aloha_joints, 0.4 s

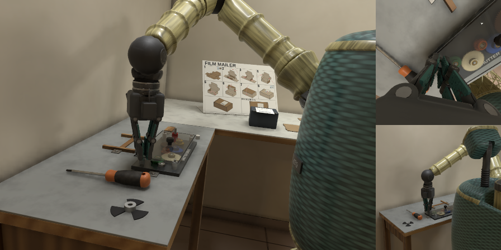R joints 133 30 53 126 -64 -62 -39, 556 -52 50, -1 -1 -100, -90 -43 1, 8. Torso joints 450. Base. Camera 405 589 293, 7 -97 -25, -99 -9 9
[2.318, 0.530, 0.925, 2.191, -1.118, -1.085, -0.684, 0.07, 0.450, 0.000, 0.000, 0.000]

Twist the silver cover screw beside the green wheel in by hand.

[2.424, 0.435, 0.782, 2.165, -1.013, -0.957, 0.150, 0.07, 0.449, 0.000, 0.000, 0.000]
